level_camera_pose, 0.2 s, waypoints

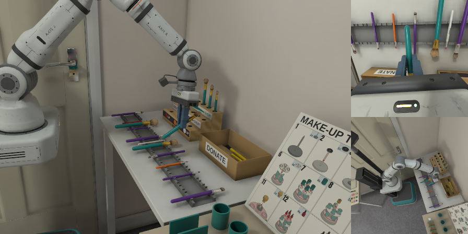R 39 391 985, -7 98 -16, -48 11 87, 12. Camera 522, 2 35 94, 100 -4 0
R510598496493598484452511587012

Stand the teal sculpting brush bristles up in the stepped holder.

R511594508509599490451513586000
